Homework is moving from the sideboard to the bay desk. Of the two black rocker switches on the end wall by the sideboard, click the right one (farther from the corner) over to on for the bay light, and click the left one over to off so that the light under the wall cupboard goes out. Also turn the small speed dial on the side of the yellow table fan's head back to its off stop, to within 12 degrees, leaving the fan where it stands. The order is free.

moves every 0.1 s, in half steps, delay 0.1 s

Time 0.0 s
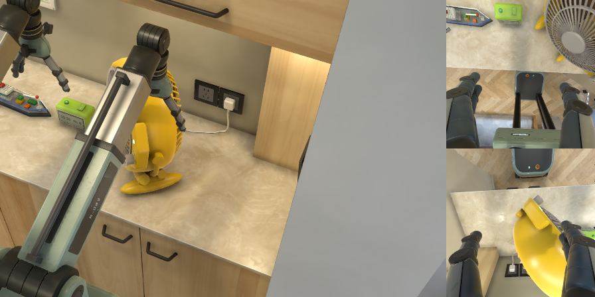C548 R475751498500600500407500537126t500425646i512574647m488574647e466700477 L395751530500600500593500463126t500575645i512426647m488426647e387700508

R500498500 L500498500
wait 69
R506494490500500496500
R516486479502498490500
R530476462502498481500
R541468448503498474500
R556460432500498464500
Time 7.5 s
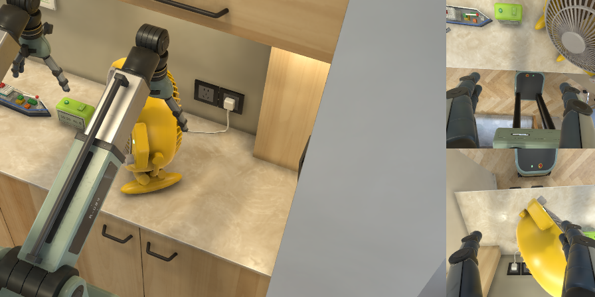C548 R477749496504600501407504537126t500425646i512574647m488574647e466699475 L395751530500600500593500463126t500575645i512426647m488426647e387700508

R565454420497500459500
R575448413493502454500
R581446411490502453500
R582442410486504453500
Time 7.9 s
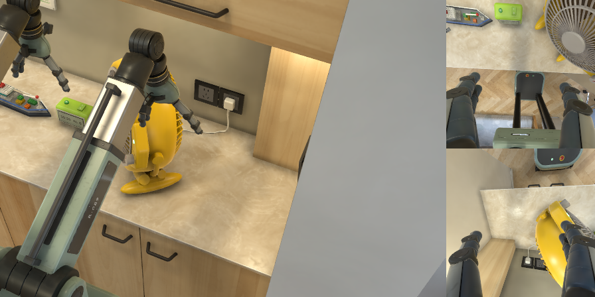C548 R487743484524597500409522536126t500425646i512574647m488574647e463696464 L395751530500600500593500463126t500575645i512426647m488426647e387700508

R582442410483506453500
R581440411479508454500
R581440411478508455500
R580438409476510456500
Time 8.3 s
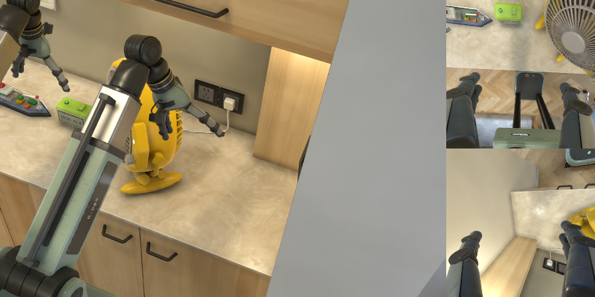C548 R500734470547588492419546535126t500425646i512574647m488574647e463694456 L395751530500600500593500463126t500575645i512426647m488426647e387700508

R580438409474510457500
R577438408474510457500
R577438408473510460500
R577438408473510460500
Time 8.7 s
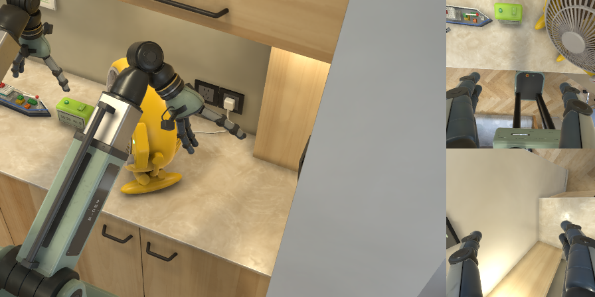C548 R513724456565574479433567532126t500425646i512574647m488574647e464693450 L395751530500600500593500463126t500575645i512426647m488426647e387700508

R575438409473510460500
R569444419475510463500
R560452428479508466500
R547462445484506472500
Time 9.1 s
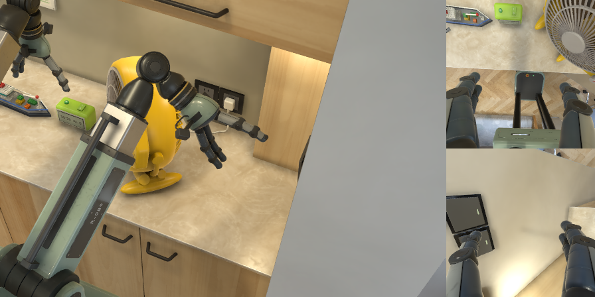C548 R525714441577555467451584524126t500425646i512574647m488574647e468695444 L395751530500600500593500463126t500575645i512426647m488426647e387700508

R535472458487504479500
R521482474491502487500
hold
R504494496498500496500
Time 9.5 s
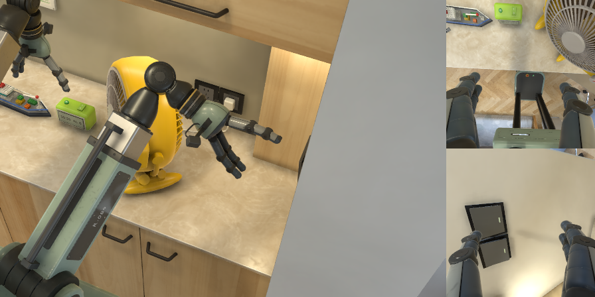C548 R532709433582542461462591519126t500425646i512574647m488574647e470697441 L395751530500600500593500463126t500575645i512426647m488426647e387700508

hold
R500498500
hold
hold
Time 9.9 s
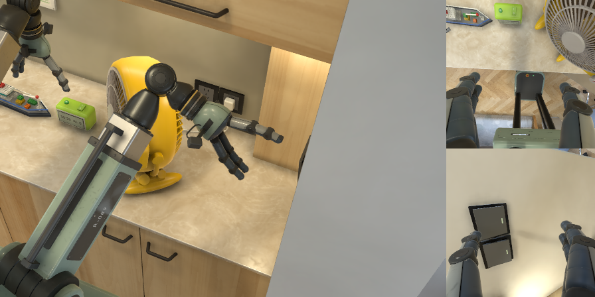C548 R532709433582541460463591518126t500425646i512574647m488574647e470698440 L395751530500600500593500463126t500575645i512426647m488426647e387700508

hold
hold
R504500498
R509502496
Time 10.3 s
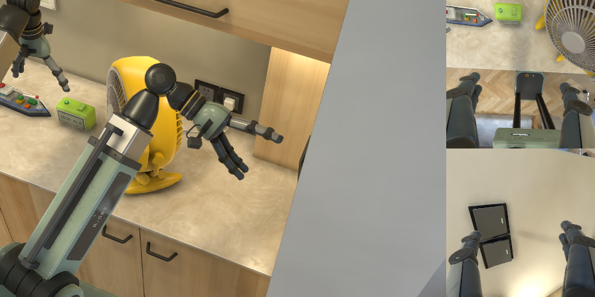C548 R532709433582541460463591518126t500425646i512574647m488574647e470698440 L395751530500600500593500463126t500575645i512426647m488426647e387700508

R517504489
R522504487
R528504484
R528504484
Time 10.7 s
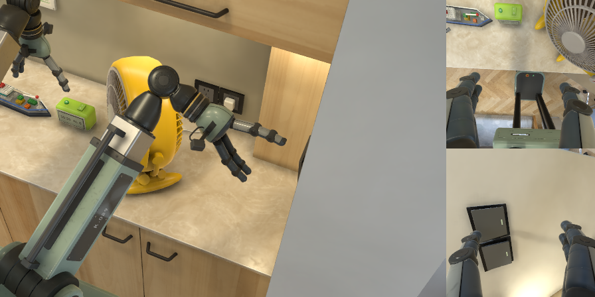C548 R534709431582541460463591518126t500425646i512574647m488574647e472698439 L395751530500600500593500463126t500575645i512426647m488426647e387700508

R530504483
R530504485
R530504485
R530502485
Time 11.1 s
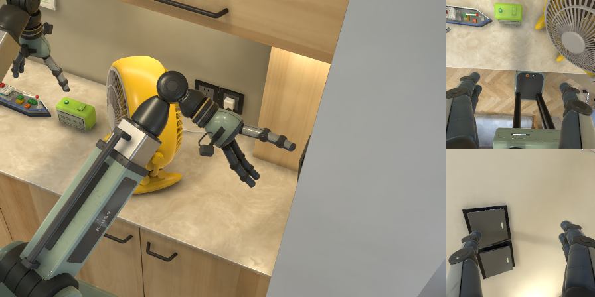C548 R539710429582541460463591518126t500425646i512574647m488574647e475699437 L395751530500600500593500463126t500575645i512426647m488426647e387700508

R525500487
R520500490
R513498496
hold
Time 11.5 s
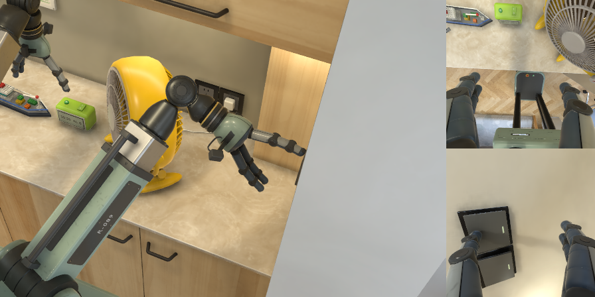C548 R543711427582541460463591518126t500425646i512574647m488574647e479699436 L395751530500600500593500463126t500575645i512426647m488426647e387700508

hold
hold
R496500502
R488502508
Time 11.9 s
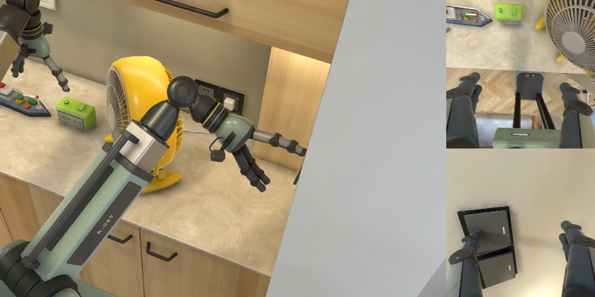C548 R544710427583540460464592518126t500425646i512574647m488574647e479699436 L395751530500600500593500463126t500575645i512426647m488426647e387700508

R479506521
R475508535
R477516552
R485522563
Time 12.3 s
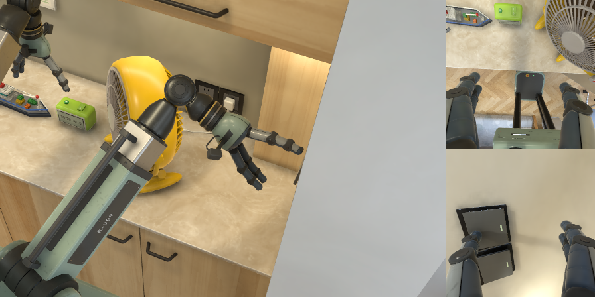C548 R542711429582541460463591518126t500425646i512574647m488574647e477700437 L396751529500600500593500463126t500575645i512426647m488426647e387700508

R498528572
R511532575
R524532571
R535532565
